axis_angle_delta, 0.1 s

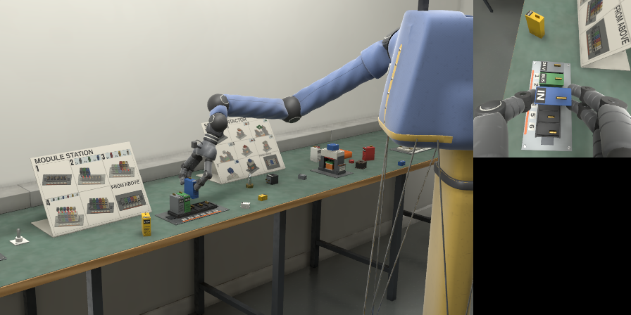R 916 53 124, 36 33 -87, 70 -71 2, 51, tips 0 -36 175, 15 37 178, -15 37 177. Base. Camera 618 2420 853, 5 -97 -25, -100 -5 1

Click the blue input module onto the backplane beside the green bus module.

position: 0.0 0.0 -0.1; rotation: -0.42 -0.89 -0.15 0.1; gripper: 3.6; thumb: 0.0 4.2 -1.8; index: 0.0 -3.8 -1.4; middle: 0.0 -3.7 -1.3
base: 0.0 0.0 0.0
